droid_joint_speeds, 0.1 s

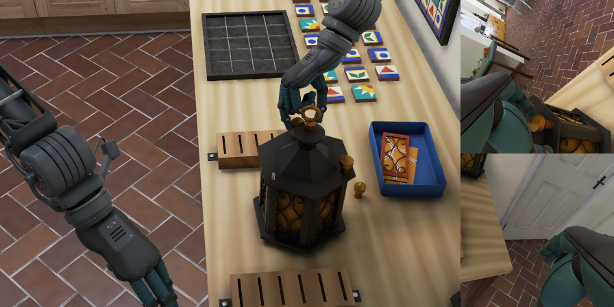R joints -45 15 0 119 13 -35 -4, 266 -261 1006, 1 0 -100, 98 17 1, 96, tips 15 -12 123, 21 106 124, 4 106 125, -13 107 122. L joints 5 70 -80 116 71 -10 -95, 154 191 995, 35 -15 -92, 38 92 0, 26, tips 15 -21 124, 13 -80 126, 6 -43 74, -10 -40 66. Torso joints 702. Base. Camera 733 -498 1752, -55 47 -69, 65 76 0

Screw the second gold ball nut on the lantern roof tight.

[-0.03, 0.04, 0.03, 0.01, 0.04, 0.00, 0.00, 0.00, 0.000, 0.000, 0.000, 0.000, 0.000, 0.000, 0.000, 0.000, 0.000, 0.000, 0.000, 0.000, -0.62, -0.23, 0.59, 0.07, -1.33, -0.20, 1.14, 0.78, 0.000, 0.000, 0.000, 0.006, 0.015, 0.001, 0.000, 0.000, 0.000, 0.000, 0.000, 0.000, 0.000, 0.000, 0.000, 0.00]
